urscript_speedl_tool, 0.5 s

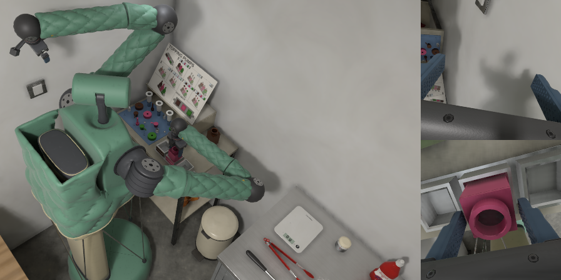R 44 1614 1245, 0 100 0, 68 0 -73, 67. L -548 964 1192, -19 83 53, -68 -50 54, 110. Base. Camera 1713, 11 76 64, 99 -15 0

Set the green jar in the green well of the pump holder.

speedl(in_tool([0.080, -0.050, -0.084, 0.01, 0.00, -0.06]), a=5) # right
rq_move(80) # right
speedl(in_tool([0.000, 0.000, 0.000, 0.00, 0.00, 0.00]), a=5) # left
rq_move(0) # left
set_base([0.000, 0.000, 0.000])
